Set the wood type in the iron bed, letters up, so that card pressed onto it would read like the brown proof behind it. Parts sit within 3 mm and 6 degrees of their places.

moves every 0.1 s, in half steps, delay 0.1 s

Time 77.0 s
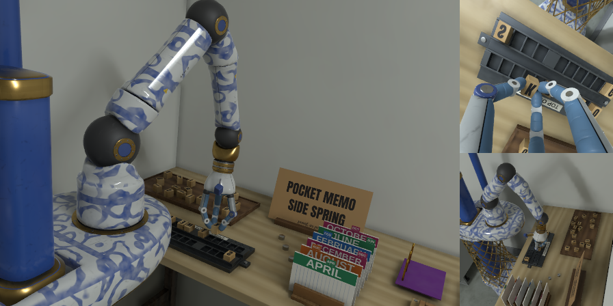C518 R501639511493598480415505553016t500474646i509506647m491506646e486504492

hold
hold
R500508500497498503500
R500516500496496506500
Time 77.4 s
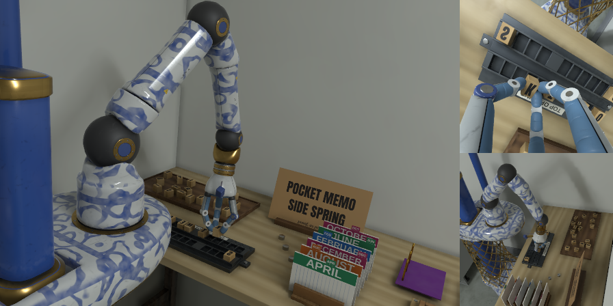C518 R501639510494598479415506552016t500474646i509506647m491506646e487505492

R500518500
R500514500
R500510500
R501508502
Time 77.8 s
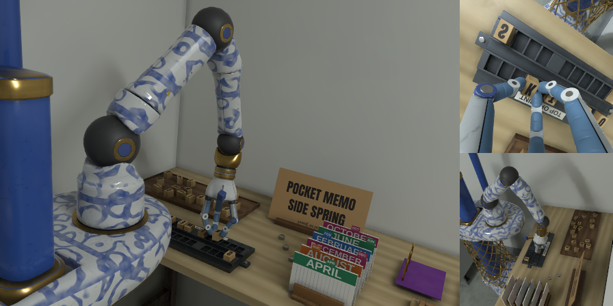C518 R501643510492597477414505551016t500474646i509506647m491506646e489508494

R500504504
R496502506
R497502503505500502500
R501504497513500506500
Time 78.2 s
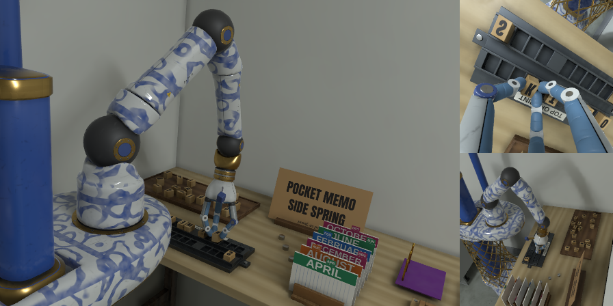C518 R501644511492597477414505551016t500474646i509506647m491506646e490509495

R503504492518500508500
R503504492521500509500
R502504493518500508500
R499504496515500505500
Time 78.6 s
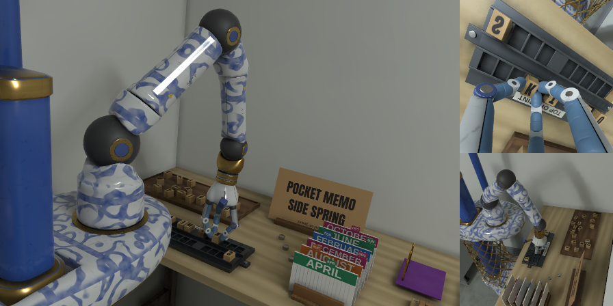C518 R501645510487598488414495551016t500473646i509505647m491505646e494508488

R499504498508500503500
hold
hold
hold
